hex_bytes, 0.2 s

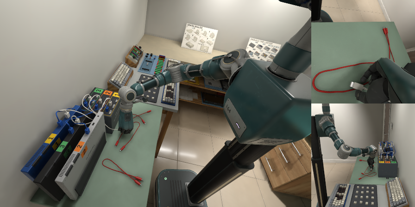R -60 687 498, -23 95 19, 33 26 -91, 10, tips 15 29 124, 15 64 125, 7 44 74, -10 40 66, -22 39 59. Base. Camera 716, 11 68 73, 99 -16 0

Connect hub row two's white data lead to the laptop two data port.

7D57E48227317E77F7E25800800800800800800800800800800800800800800800800800800
